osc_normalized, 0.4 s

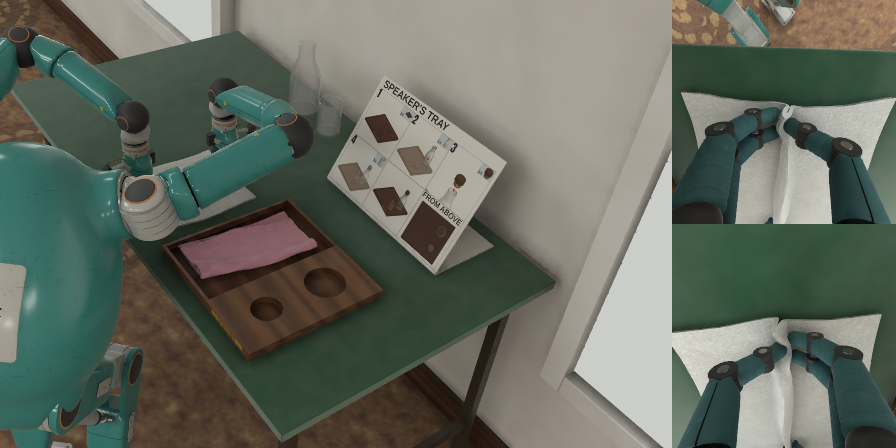R 470 -289 17, -2 -1 -100, -73 -69 2, 0, tips 0 -5 140, 12 12 144, -12 12 144. L 315 -125 17, -1 -1 -100, 72 69 -1, 2, tips 0 8 141, 12 -12 144, -12 -11 144. Base. Camera -1073 -689 1208, 76 5 -64, 14 -99 9

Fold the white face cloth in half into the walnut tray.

[0.001, 0.005, 0.126, 0.000, 0.000, 0.000, 1.00, 0.000, 0.008, -0.002, 0.000, -0.015, -0.002, 0.000, -0.014, -0.004, -0.003, -0.002, 0.132, 0.000, 0.000, 0.000, 1.00, 0.000, -0.015, -0.004, 0.000, 0.013, -0.001, 0.000, 0.014, -0.001, 0.001, 0.001, 0.000]
